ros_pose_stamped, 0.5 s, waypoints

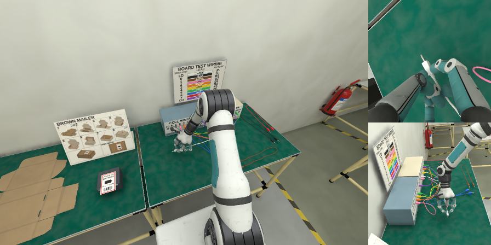R 597 9 934, -5 50 -87, 8 -86 -50, 39, tips 0 28 100, 11 -2 143, 16 22 109, -16 22 108, -11 -2 144. Base. Camera 22 160 1731, 69 -24 -68, -32 -95 0
pose: {position: {x: 0.5969, y: 0.0088, z: 0.9339}, orientation: {x: -0.965, y: -0.044, z: 0.014, w: 0.258}}
gripper: {position: 0.0391}
thumb: {thumb_x: 0.0000, thumb_y: 0.0279, thumb_z: 0.1000}
index: {index_x: 0.0114, index_y: -0.0016, index_z: 0.1427}
middle: {middle_x: 0.0161, middle_y: 0.0222, middle_z: 0.1086}
ring: {ring_x: -0.0160, ring_y: 0.0221, ring_z: 0.1082}
little: {little_x: -0.0114, little_y: -0.0015, little_z: 0.1437}
base: {forward: 0.0000, left: 0.0000, turn_left: 0.000}

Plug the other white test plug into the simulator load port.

pose: {position: {x: 0.6022, y: 0.0205, z: 0.9352}, orientation: {x: -0.965, y: -0.035, z: 0.011, w: 0.259}}
gripper: {position: 0.0394}
thumb: {thumb_x: 0.0000, thumb_y: 0.0285, thumb_z: 0.0998}
index: {index_x: -0.0010, index_y: -0.0007, index_z: 0.1351}
middle: {middle_x: 0.0157, middle_y: 0.0222, middle_z: 0.1090}
ring: {ring_x: -0.0156, ring_y: 0.0222, ring_z: 0.1078}
little: {little_x: 0.0013, little_y: -0.0006, little_z: 0.1362}
base: {forward: 0.0000, left: -0.0001, turn_left: 0.000}
